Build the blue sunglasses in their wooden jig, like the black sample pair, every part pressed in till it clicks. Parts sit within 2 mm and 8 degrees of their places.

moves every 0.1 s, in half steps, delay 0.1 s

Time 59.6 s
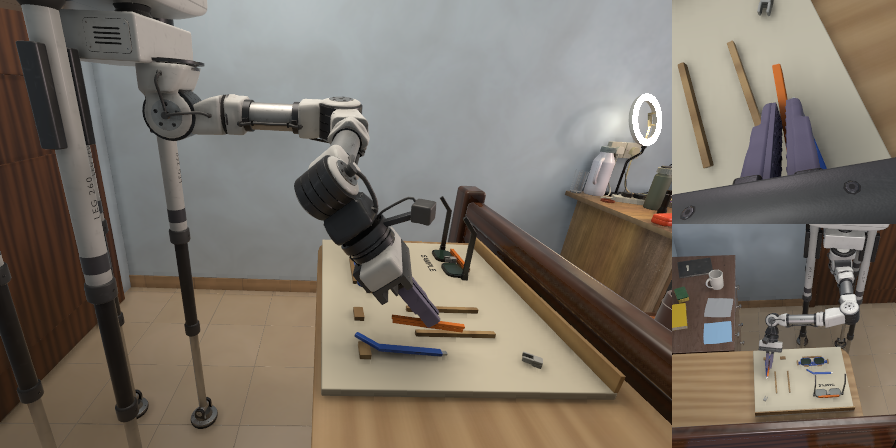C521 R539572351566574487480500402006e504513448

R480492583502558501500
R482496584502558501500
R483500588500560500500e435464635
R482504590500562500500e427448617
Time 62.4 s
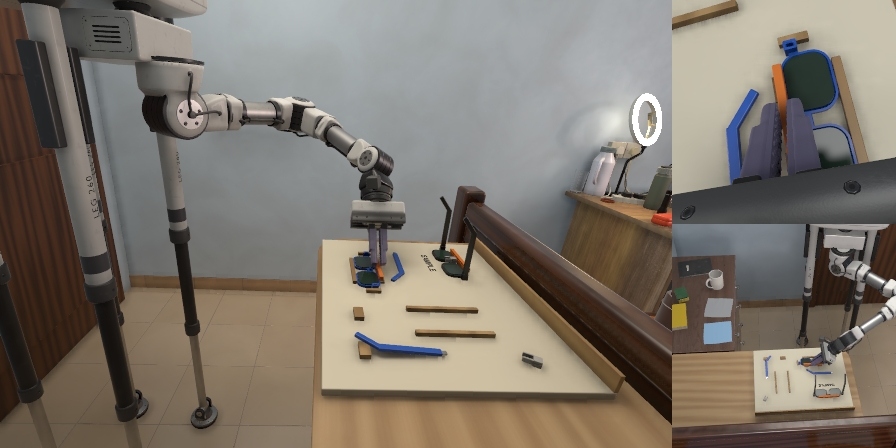C521 R527580403503574433400501496006e472516513

R500510500
R500512500
R500516500
R500518500
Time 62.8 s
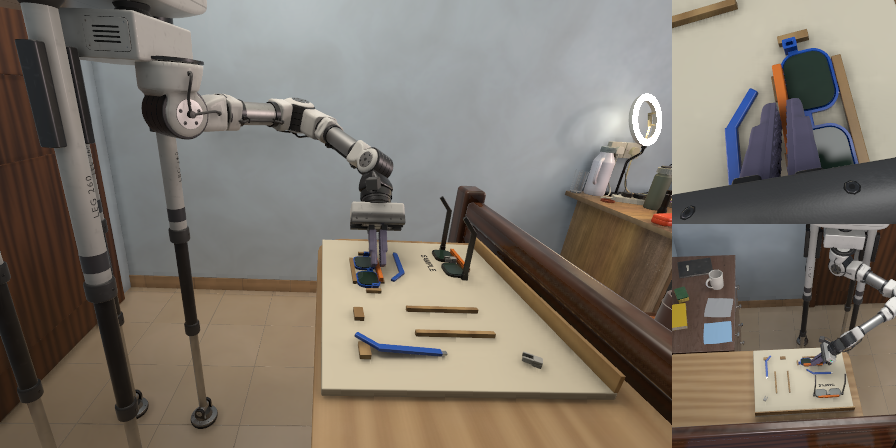C521 R527581403503574432400501496006e472517513

R500522500
R500524500
R500528500
R500532500
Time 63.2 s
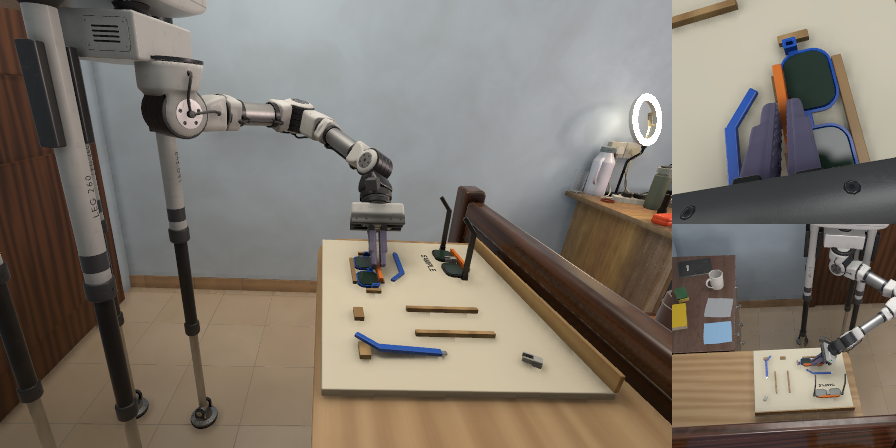C521 R527581403504573432400502496006e472517513

R500534500
R500538500
R503504499502500501500
R502504501504500502500
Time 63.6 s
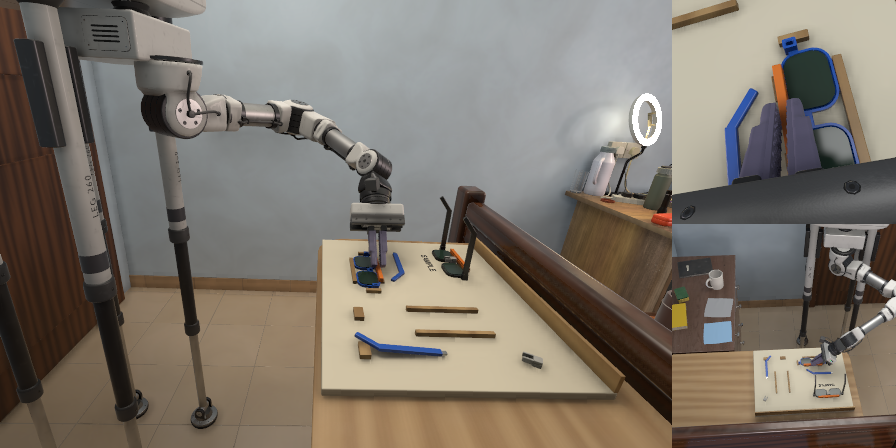C521 R527581403504572431400502496007e472519514

hold
R500504500
hold
hold
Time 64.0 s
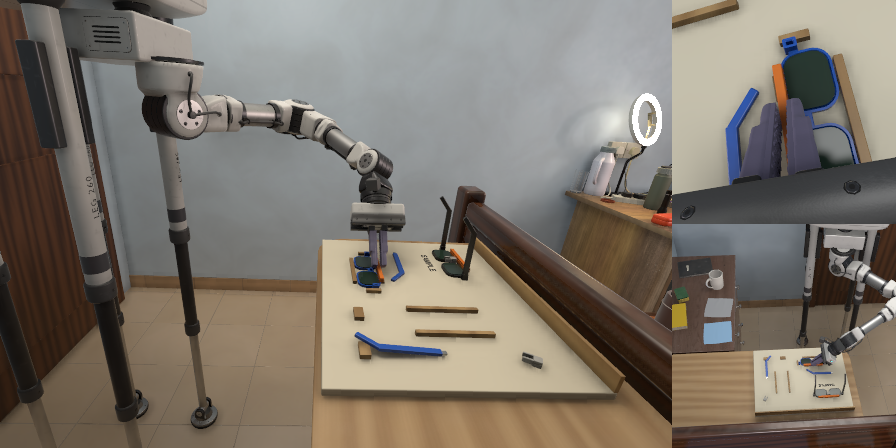C521 R527581403504573432400501496006e472518513

R500502500500500500500
hold
hold
hold
R500500500
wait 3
R500500500500500500510
R500500500500500500508
hold
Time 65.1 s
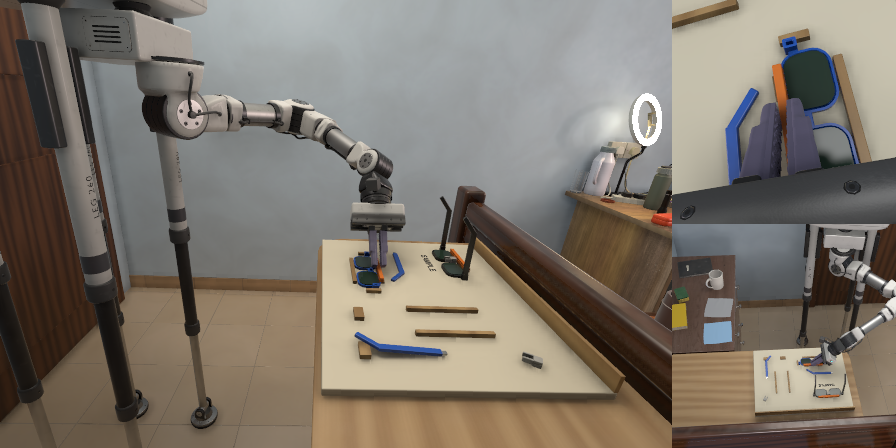C521 R527581403504573432400501496006e472518513

hold
hold
R500496500502500501500
R501490498504498502500
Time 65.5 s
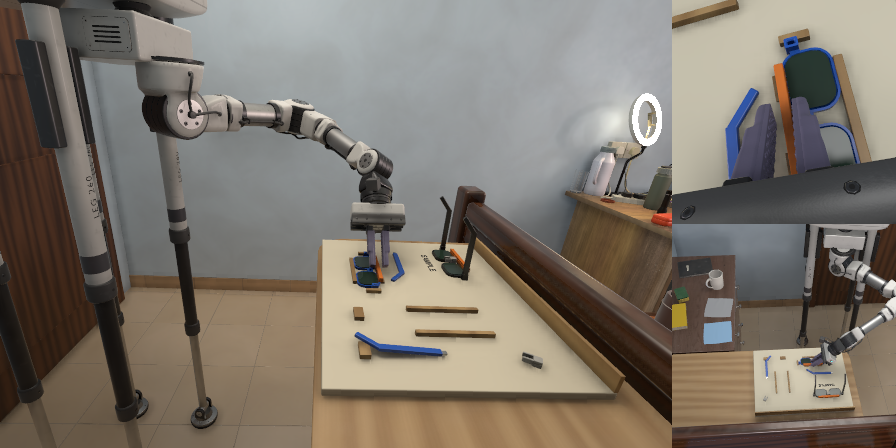C521 R527581403504573432400501496014e472518513

R506480492502494501500
R511472483500488500515
R524468469500480500500
R537466453500474500500
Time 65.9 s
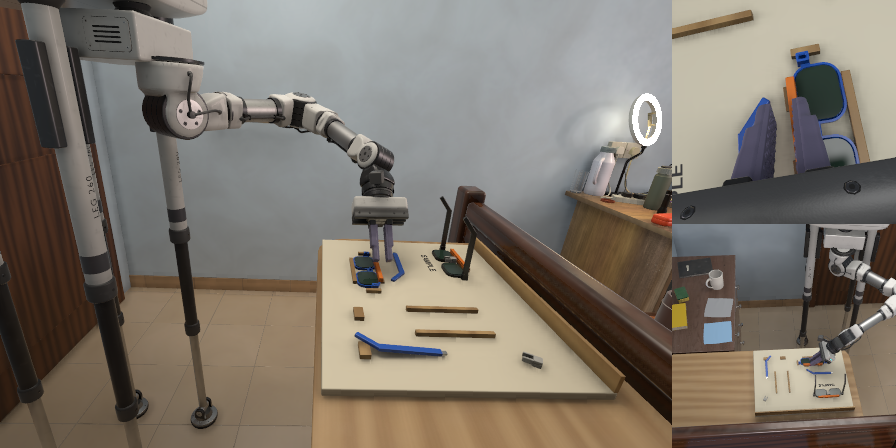C521 R529576400508574433401501489014e473513512

R549472440498468499500
R556480434498466499500
R559486427498466499500
R562490424498464499500
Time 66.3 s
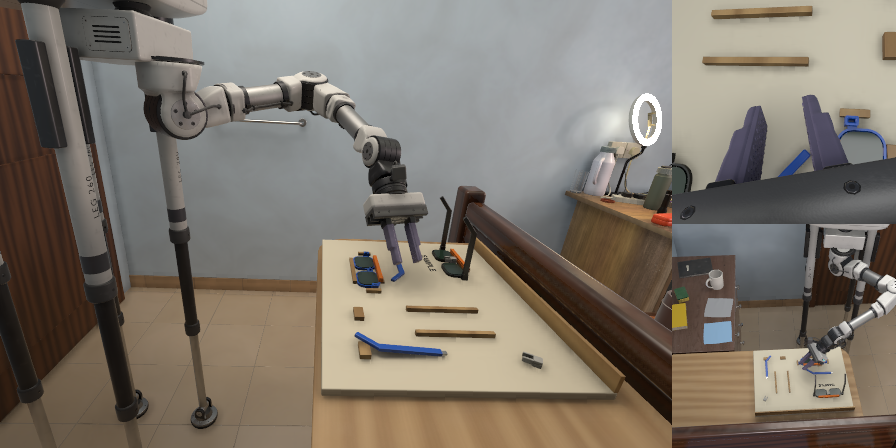C521 R540571387523574436406501467029e482499501

R560494425496466498500e545472413
R560498430496468498500e543516429
R562504430498466499500e543534429
R565508428499464497500e542538420
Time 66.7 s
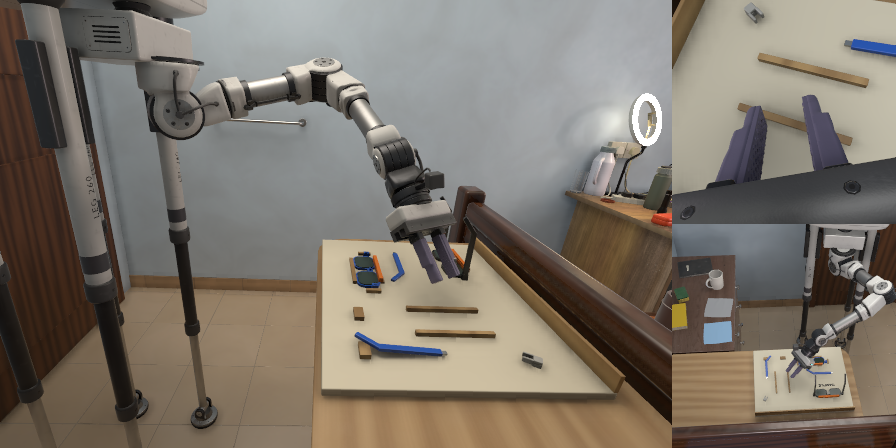C521 R553570372538572443417500445029e492492483

R564514425499464497500e539544412
R563518427499462497500e534548408
R562524430499462497500e528546403
R558528435499464497500
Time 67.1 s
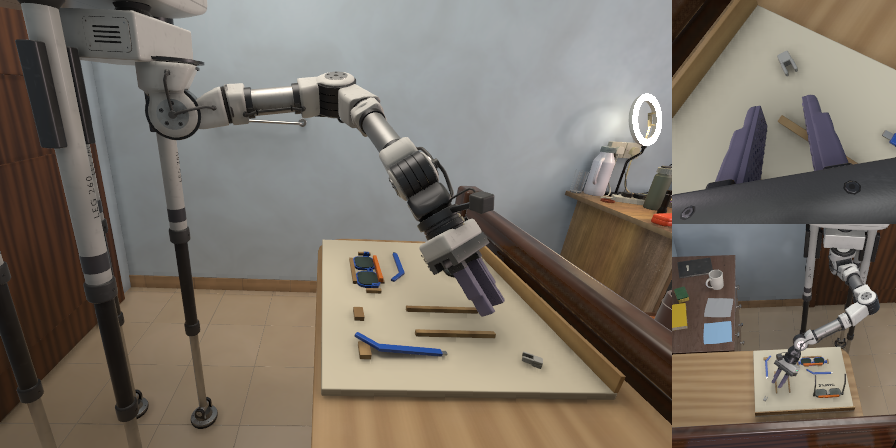C521 R566573356553572454434501425029e501501464

R545530449499468497500
R533530462500474500500
R523526477500482500500
R514518486500488500500
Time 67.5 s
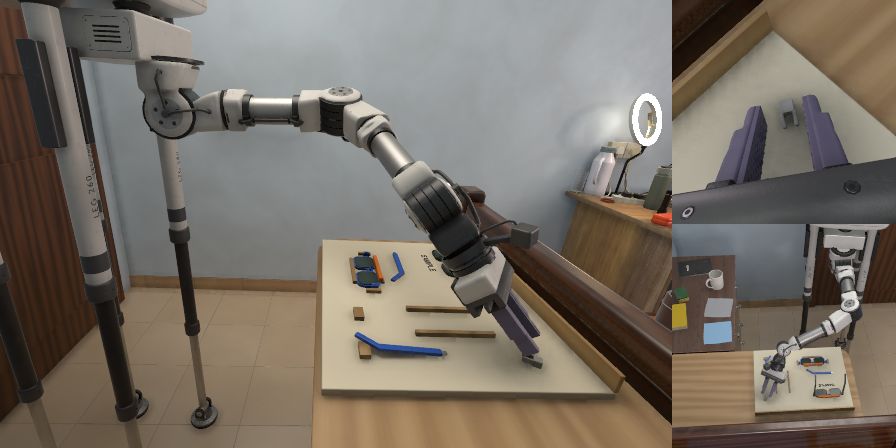C521 R575579345562571466451501413029e504509445

R508510497
hold
hold
R500500500
hold
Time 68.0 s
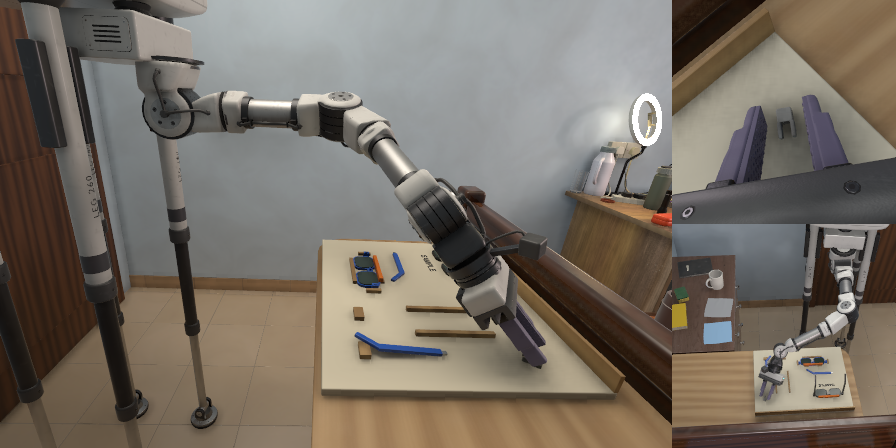C521 R576581344563571468454501411029e504512441

R503502499499500497500
R505506498
R507510499498500499500
R510510498498500499500
R510510498
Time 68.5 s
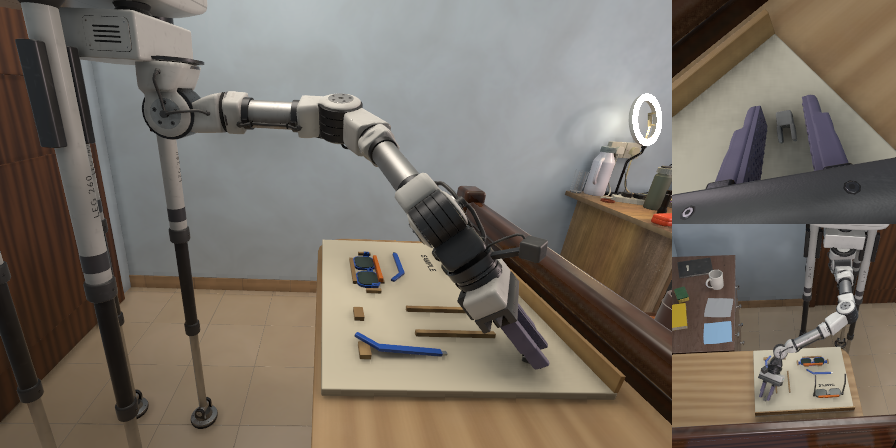C521 R577582344564570468454501411029e504513441

R508506497498500499500
hold
hold
R500500500500502500470
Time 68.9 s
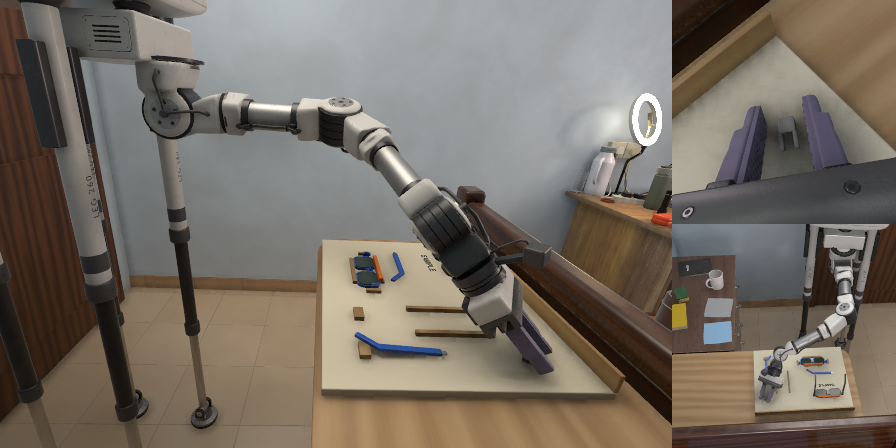C521 R579583343564569467454500411029e504514440

hold
hold
hold
hold
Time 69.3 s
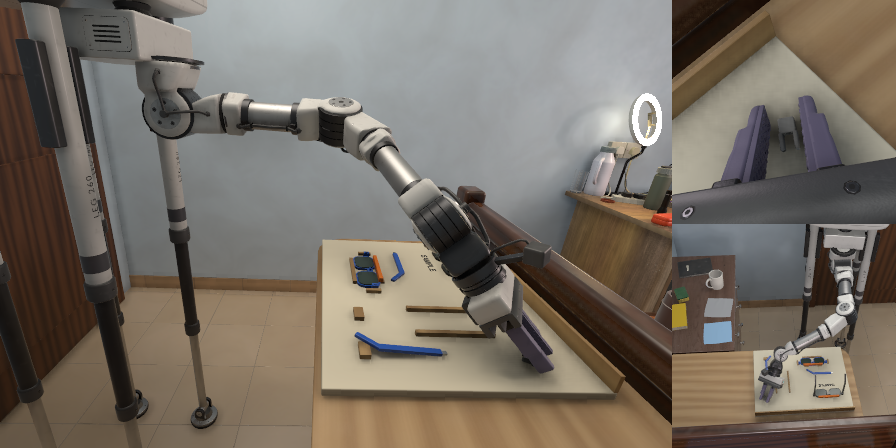C521 R579583343564569466453500412017e504514440

hold
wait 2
R499496502
R497488503500498500500
R491474511500496500500
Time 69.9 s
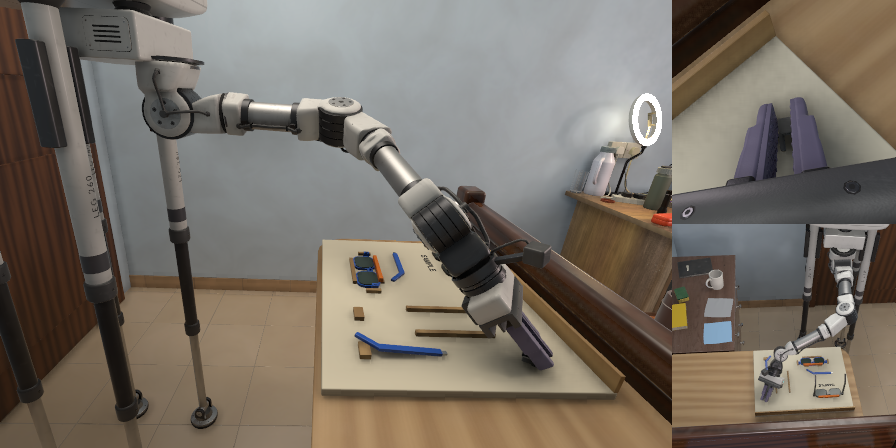C521 R579583343564569466453500412012e504514441

R483462521500492500500
R469458537500488500500
R458462548500486500500e496458546
R451470560500486500500
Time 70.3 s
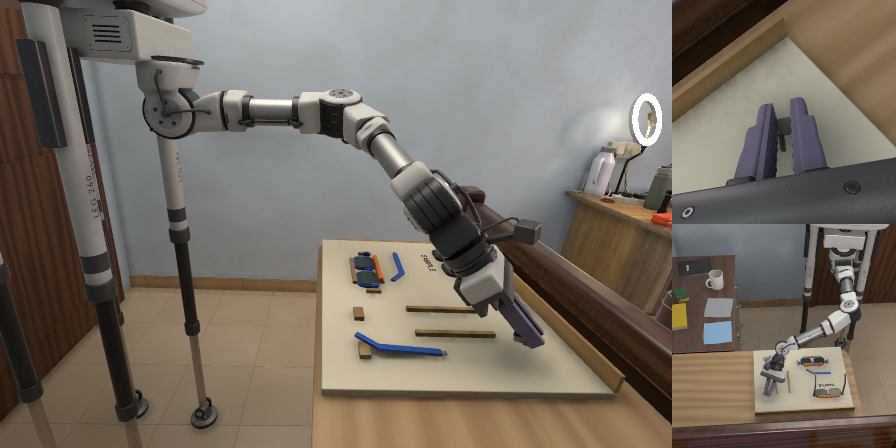C521 R575576348566569470458500409012e504509446

R444476566500484500500
R439484574500482500500
R435488577500482500500
R435492577500484500500e484476558
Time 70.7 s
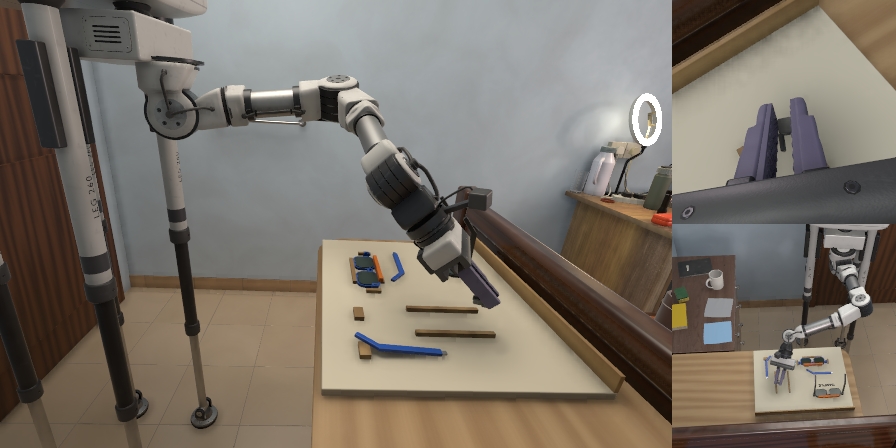C521 R563570362569569478469500405012e502502459

R436496575502484501500e484476550
R435502577502482501500e483482551
R434506579499482502500e481488551
R437510578499482502500e481492551
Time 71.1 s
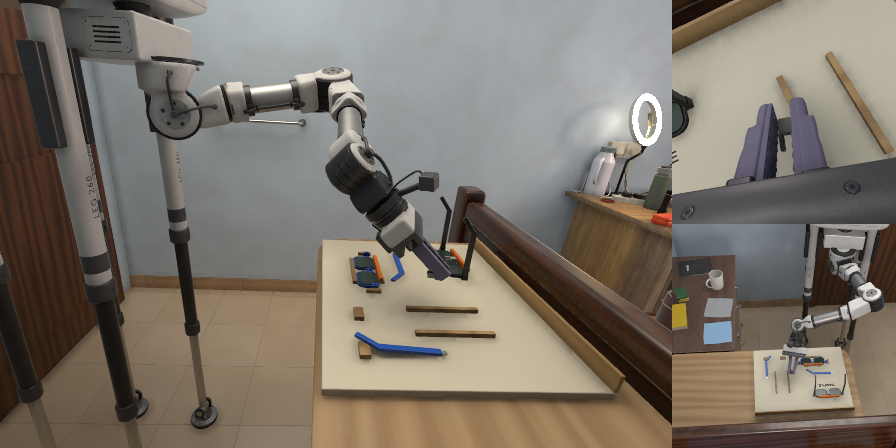C521 R549569378572568486481500402012e498498471

R439514574502482501500e483496545
R443520569502482501500e486502540
R444526566500484500500e487508531
R452528558500484500500
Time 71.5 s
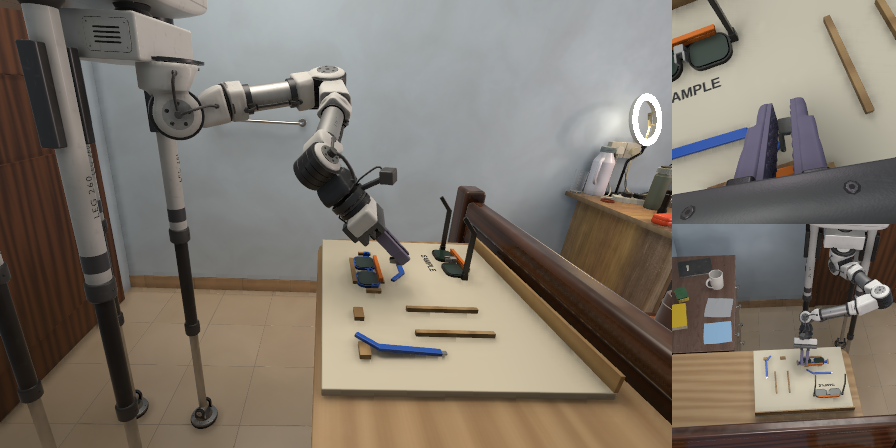C521 R536571394573569495494500400012e494497481

R458530549502486501500
R472526531502490501500
R486518518500494500500
R495508507
